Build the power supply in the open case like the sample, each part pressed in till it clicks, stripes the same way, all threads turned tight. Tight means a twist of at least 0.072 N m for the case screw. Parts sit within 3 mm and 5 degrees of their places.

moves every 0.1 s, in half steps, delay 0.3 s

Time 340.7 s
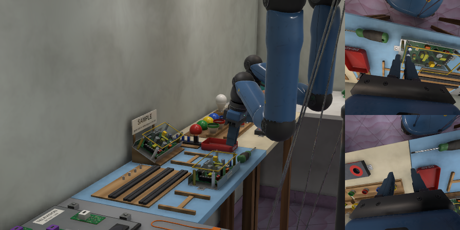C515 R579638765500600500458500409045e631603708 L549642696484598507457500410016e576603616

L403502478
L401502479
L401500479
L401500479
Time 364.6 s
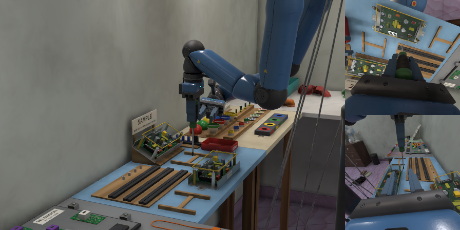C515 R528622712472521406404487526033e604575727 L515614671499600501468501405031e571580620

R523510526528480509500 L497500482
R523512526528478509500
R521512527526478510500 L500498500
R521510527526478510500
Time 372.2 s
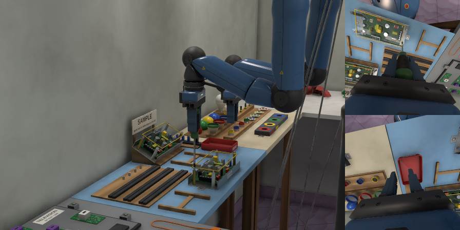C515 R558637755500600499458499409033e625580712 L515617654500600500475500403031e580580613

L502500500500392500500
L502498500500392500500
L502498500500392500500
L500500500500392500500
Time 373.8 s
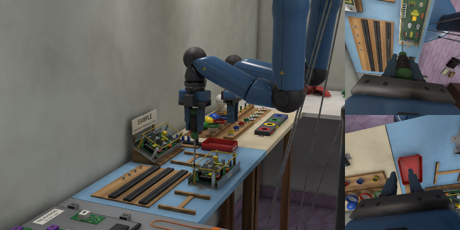C515 R558637755500600499458499409033e625580712 L516617654500600500581500441031e580580613

L498504502500610498500
L498504502500610498500
L500504498502610500500
L502504500502610500500
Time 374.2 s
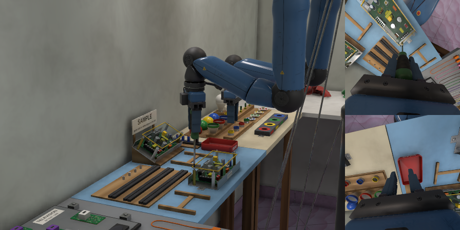C515 R558637755500600499458499409033e625580712 L515617654500600500511500401031e580580613

L502504502500610500500
L502504502500610500500
L498504500502610498500
L500504500502610498500
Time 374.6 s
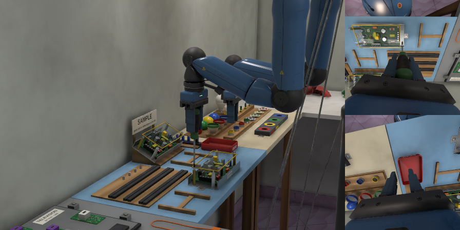C515 R558637755500600499458499409033e625580712 L515617654500600500434500425031e580580613

L502504502500608500500
L502504502500610500500
L502504498502610500500
L502504498502610500500
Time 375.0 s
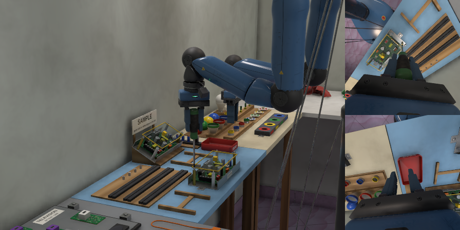C515 R558637755500600499458499409033e625580712 L515618654500600500400500498031e580580613

L502504500500610500500
L502504500500610500500
L502504500500610500500
L502504500500602500500
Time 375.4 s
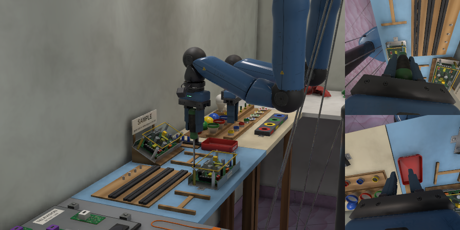C515 R558637755500600499458499409033e625580712 L515618654500600501431499573031e580580613

L500504500500564498500
hold
L502502500500504500500
hold
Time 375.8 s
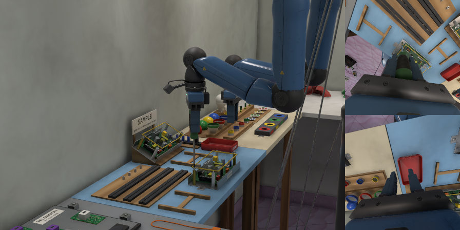C515 R558637755500600499458499409033e625580712 L516618654500600500500500600031e580580613

hold
L500498500
L500496500500494498500
L498496500500456498500
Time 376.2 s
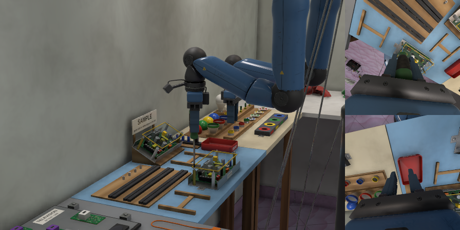C515 R558637755500600499458499409033e625580712 L516618654500600500504500600031e580580613

L500498500500414500500
L500498500500396500500
L502498498500392500500
L502498498500392500500
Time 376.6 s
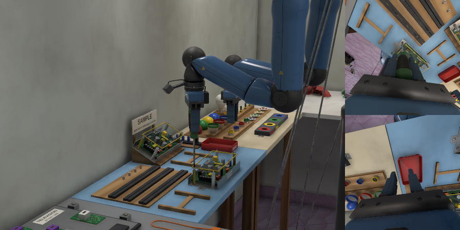C515 R558637755500600499458499409033e625580712 L515617654501600500480500598031e580580613

L500500502498392500500
L496500503498392498500
L500498500500394500500
L500498498500394500500
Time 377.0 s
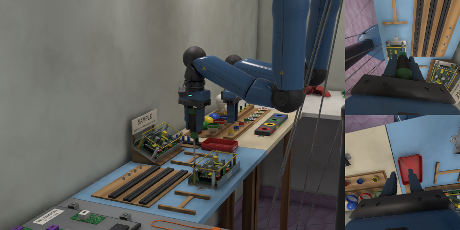C515 R558637755500600499458499409033e625580712 L515617654500600501414500551031e580580613

L500500498500392500500
L502500498500392500500
L502498498500392500500
L502498500500392500500
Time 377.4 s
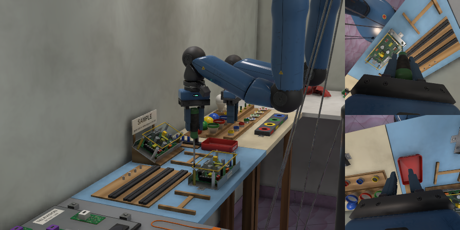C515 R558637755500600499458499409033e625580712 L515617654500600500404500472031e580580613

L502500500500392500500
L502500500500392500500
L500498500500392500500
L500498500500394500500
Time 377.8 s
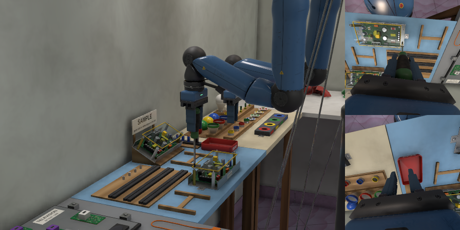C515 R558637755500600499458499409033e625580712 L515617654500600500456500410031e580580613

L502500500500394500500
L502500500500392500500
L502500500500392500500
L500498500500392500500
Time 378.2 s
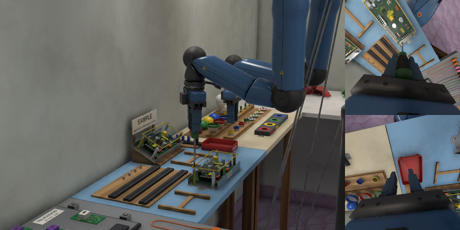C515 R558637755500600499458499409033e625580712 L515617654500600500536500407031e580580613

L500498500500392500500
L500498502500392500500
L500500502500400500500
L500504500500438500500
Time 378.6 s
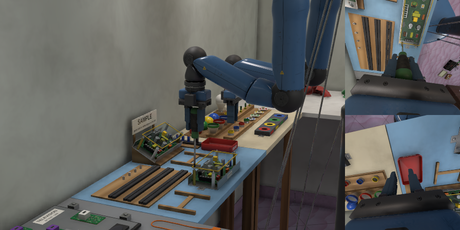C515 R558637755500600499458499409033e625580712 L516617654500600500593500464031e580580613

L500508500500486500500
L502506500500544500500
L502506498502588500500
L498506498502606498500
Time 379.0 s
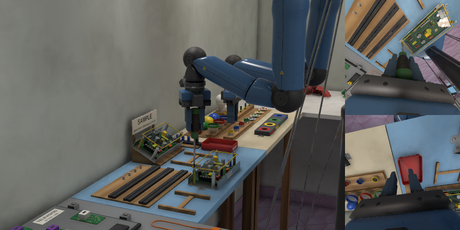C515 R558637755500600499458499409033e625580712 L516617654500600500598500521031e580580613

L498504500500608498500
L500504500500610500500
L500504500500610500500
L500504500500610500500
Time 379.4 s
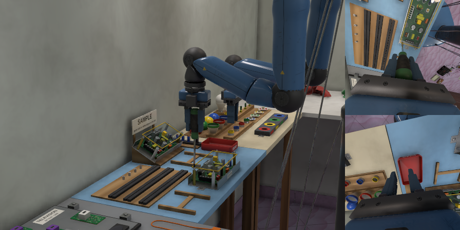C515 R558637755500600499458499409033e625580712 L515618654500600500591500458031e581580613

L500504498502610500500
L500504498502608500500
L500504500500608500500
L500504500500610500500
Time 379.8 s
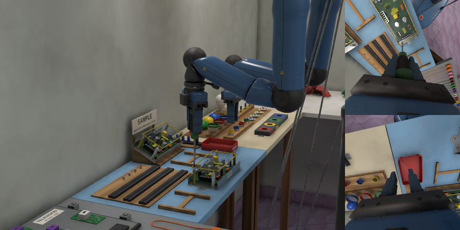C515 R558637755500600499458499409033e625580712 L515618654500600500530500405031e580580613

L498504502500610498500
L498504502500610498500
L500504502500610500500
L502504502500610500500
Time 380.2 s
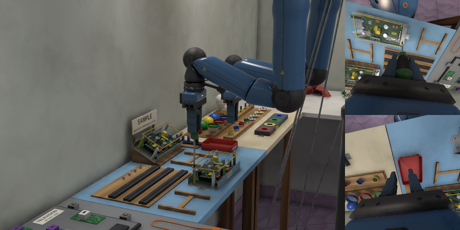C515 R558637755500600499458499409033e625580712 L515618654500600501451500413031e581580613

L502504500502610500500
L502504500502610500500
L502504502500610500500
L502504502500610500500
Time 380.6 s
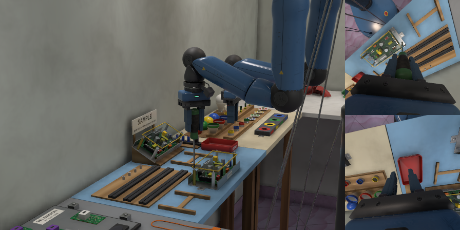C515 R558637755500600499458499409033e625580712 L515618654500600500403500478031e580580613

L500504502500610498500
L500504502500610498500
L502504498502610500500
L502504498502608500500
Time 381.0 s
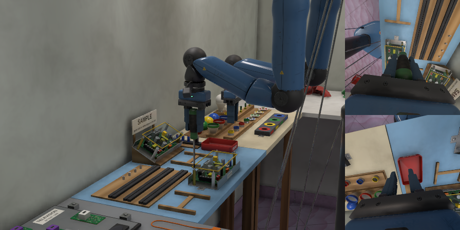C515 R558637755500600499458499409033e625580712 L515618654500600500418500557031e580580613

L502504500500600500500
L502504500500564500500
L500502500500524498500
hold
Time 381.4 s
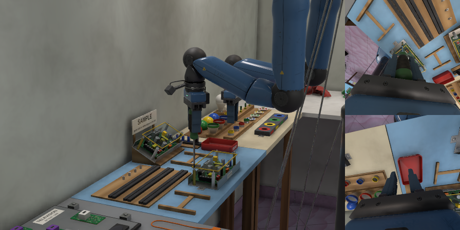C515 R558637755500600499458499409033e625580712 L515618654500600500485500599031e580580613

hold
L500498500
L502496500500492500500
L500496500500454500500
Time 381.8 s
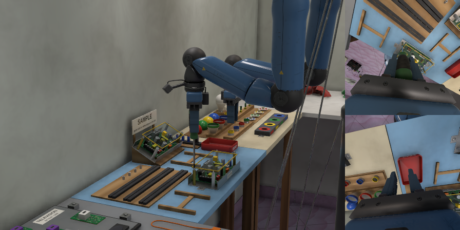C515 R558637755500600499458499409033e625580712 L515618655500600500504500600031e580580613

L500496500500414500500
L500498500500396500500
L500500500500392500500
L500500498500392500500
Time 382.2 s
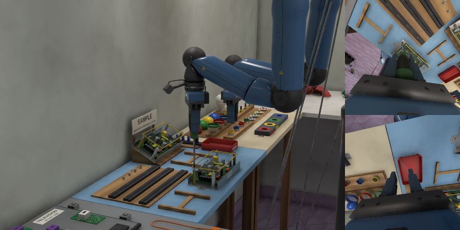C515 R558637755500600499458499409033e625580712 L515617655500600500479500598031e580580613

L500498498500394500500
L500498498500394500500
L502500498500392500500
L500500498500392498500
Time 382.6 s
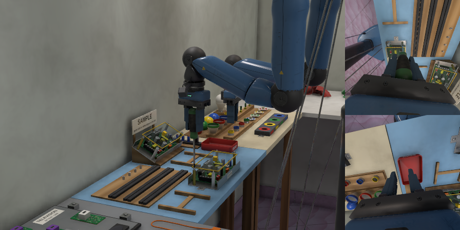C515 R558637755500600499458499409033e625580712 L515617654500600500414500551031e580580613

L498498500500392498500
L500498502498392500500
L502500502498392500500
L502500500500392500500
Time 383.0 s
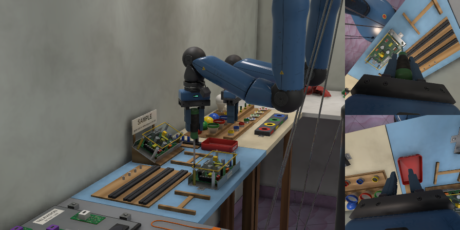C515 R558637755500600499458499409033e625580712 L515617654501600501404501472031e580580613

L500498498500394500500
L500498498500394500500
L502500500500392500500
L502500500500392500500
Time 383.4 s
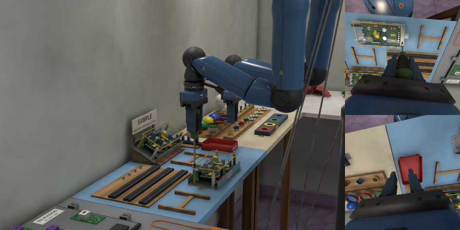C515 R558637755500600499458499409033e625580712 L515617654500600500456500410031e580580613

L502498500500392500500
L502498500500392500500
L500500500500392500500
L500500500500392500500
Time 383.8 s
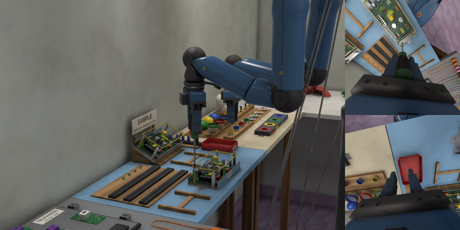C515 R558637755500600499458499409033e625580712 L515617654500600500536500407031e580580613

L502500500500392500500
L502498500500394500500
L500500500500400500500
L500504500500438500500
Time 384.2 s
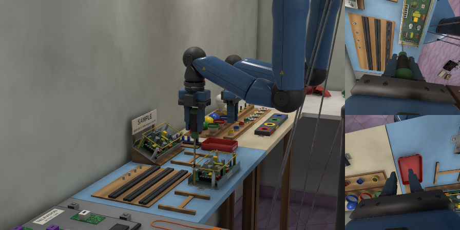C515 R558637755500600499458499409033e625580712 L516617654500600500593500464031e580580613

L500506500500486500500
L502506500500544500500
L502506500500588500500
L498506500500606498500
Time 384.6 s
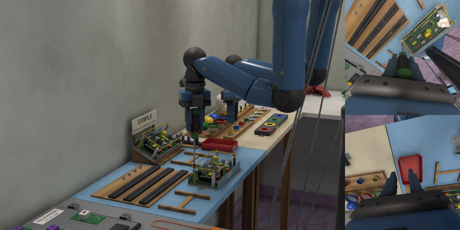C515 R558637755500600499458499409033e625580712 L516617654500600501598500521031e581580612

L498504500500610498500
L500504500500610500500
L500504500500608500500
L500504500500608500500
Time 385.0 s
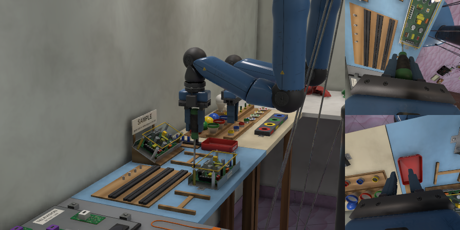C515 R558637755500600499458499409033e625580712 L515618654500600500591500458031e580580613

L500504498502610500500
L498504498502610498500
L498504500500610498500
L500504502500610500500
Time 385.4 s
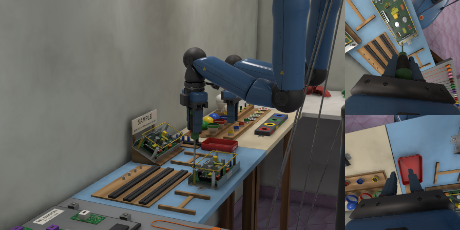C515 R558637755500600499458499409033e625580712 L515618654500600500531500405031e580580613

L500504502500610500500
L500504502500610500500
L500504500502610500500
L502504500502610500500
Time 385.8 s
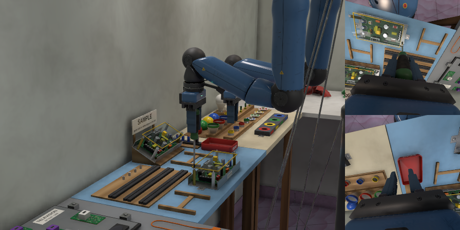C515 R558637755500600499458499409033e625580712 L515618654500600500451500413031e580580613

L502504502500608500500
L502504502500610500500
L500504502500610498500
L500504502500610498500
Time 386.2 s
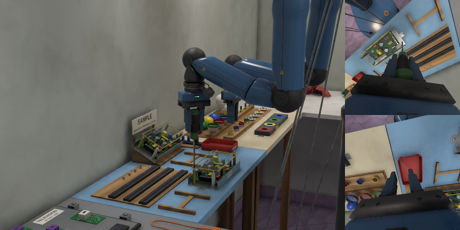C515 R558637755500600499458499409033e625580712 L515618654500600500403500477031e580580613

L502504498502610500500
L502504500502610500500
L502504502500610500500
L502504500500610500500
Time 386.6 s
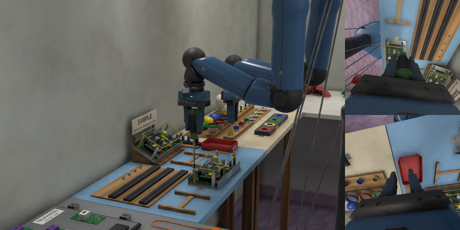C515 R558637755500600499458499409033e625580712 L515618655500600500418500557031e580580613

L500502498502602498500
L500502500500562498500
L502502500500522500500
hold
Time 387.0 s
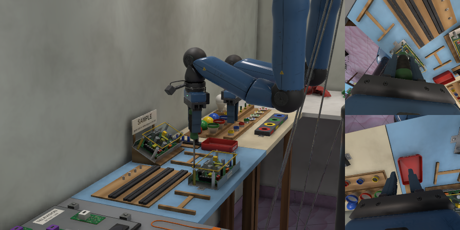C515 R558637755500600499458499409033e625580712 L515618654500600500486500599031e580580613

hold
L500498500
L498496500500494498500
L498496500500454498500
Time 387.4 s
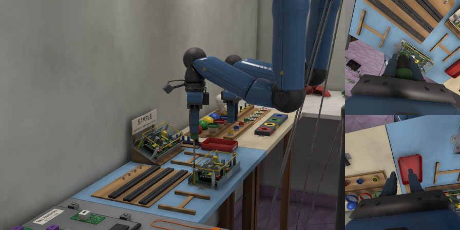C515 R558637755500600499458499409033e625580712 L516618654500600500504500600031e580580613

L502498500500414500500
L502498500500396500500
L500498500500392500500
L500498498500392500500
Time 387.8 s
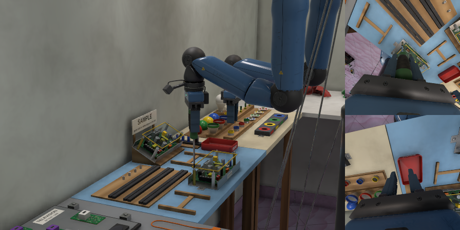C515 R558637755500600499458499409033e625580712 L515617654501600500479500598031e580580613

L500500500498394500500
L500500502498392500500
L500498500500392500500
L500498500500394500500
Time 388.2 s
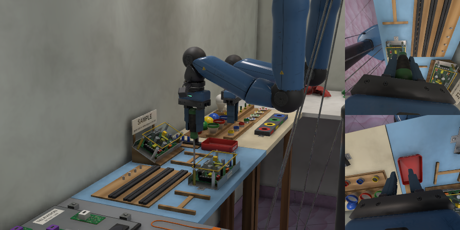C515 R558637755500600499458499409033e625580712 L515617654500600500414500551031e580580613

L498500498500392498500
L500500498500392500500
L502498498500392500500
L502498500500392500500
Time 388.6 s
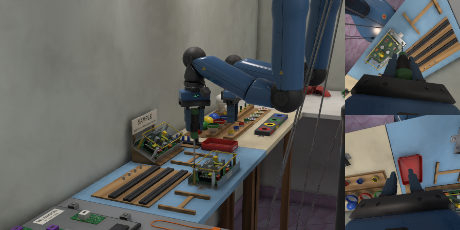C515 R558637755500600499458499409033e625580712 L515617654500600500404500472031e580580613

L502500500500392500500
L502500498500392500500
L500498498500392500500
L502498500500394500500
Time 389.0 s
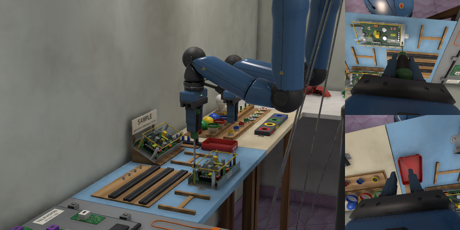C515 R558637755500600499458499409033e625580712 L515617654500600500456500410031e580580613

L502500500500394500500
L502500500500392500500
L500500500500392500500
L502498502500392500500
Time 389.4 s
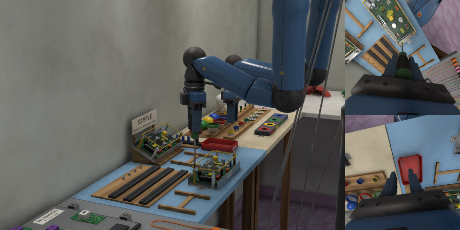C515 R558637755500600499458499409033e625580712 L516617654500600500536500407031e580580613

L498498500500392498500
L498500500500392498500
L500500500500400500500
L504504499500438502500
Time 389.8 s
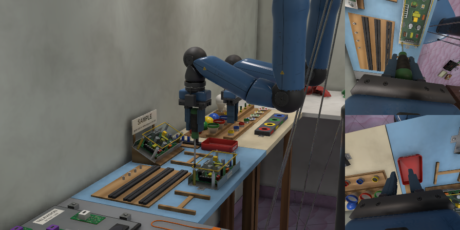C515 R558637755500600499458499409033e625580712 L516617654500600500593500464031e581580612

L502506500500486500500
L502506500500544500500
L502506500500588500500
L498506500500606498500
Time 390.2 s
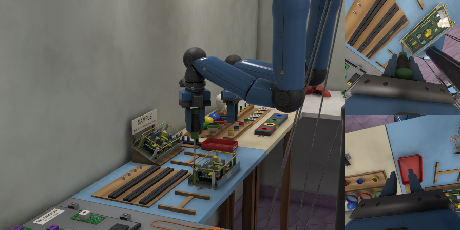C515 R558637755500600499458499409033e625580712 L516618654500600501598500521031e581580612

L498504498500610498500
L498504500500610498500
L500504500500610500500
L500504500500610500500
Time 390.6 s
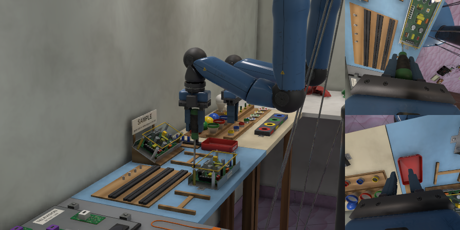C515 R558637755500600499458499409033e625580712 L516618654500600500591500459031e581580612

L500504500500610500500
L500504500500610500500
L500504498502610500500
L498504502500610498500
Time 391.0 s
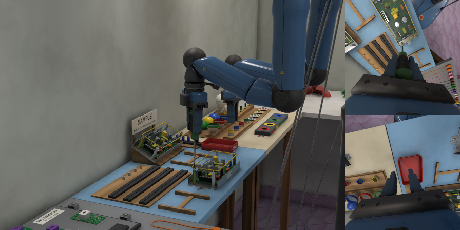C515 R558637755500600499458499409033e625580712 L515618654500600500531500405031e580580613

L498504502500610498500
L502504502500610500500
L500504500502610500500
L502504498502610500500
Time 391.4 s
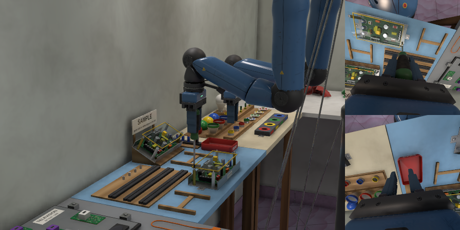C515 R558637755500600499458499409033e625580712 L515618654500600500451500413031e580580613

L502504502500610500500
L502504502500608500500
L500504502500610498500
L500504502500610498500
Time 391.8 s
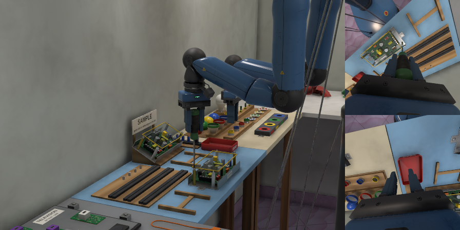C515 R558637755500600499458499409033e625580712 L515618654500600501403500478031e580580613

L500504502500610498500
L502504498502610500500
L502504498502610500500
L502504500500610500500
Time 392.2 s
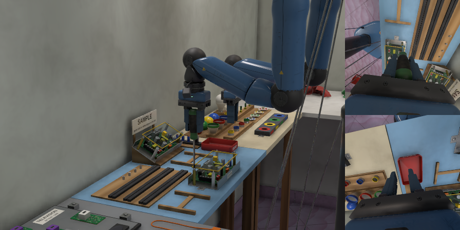C515 R558637755500600499458499409033e625580712 L515618655500600500417500556031e580580613

L502504500500602500500
L500504500500564498500
L500502500500524498500
hold
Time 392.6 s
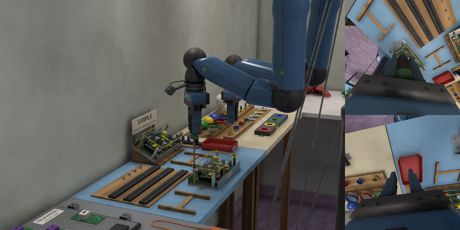C515 R558637755500600499458499409033e625580712 L516618654500600500485500599031e580580613

hold
L500500500
L502496500500492500500
L502494500500454500500
L498496500500414498500
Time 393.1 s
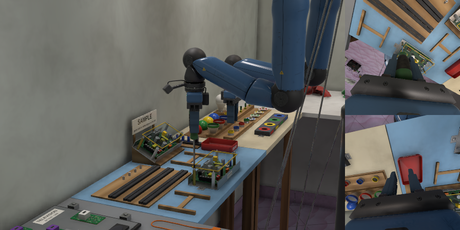C515 R558637755500600499458499409033e625580712 L515618654500600500504500600031e580580613

L496498501500396498500
L500500500500394500500
L500500498500392500500
L500498498500392500500
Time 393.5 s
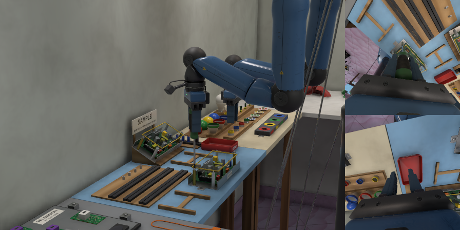C515 R558637755500600499458499409033e625580712 L515617654500600500470500595031e580580613

L500498500498392500500
L502500502498392500500
L502500500500392500500
L500500498500394500500
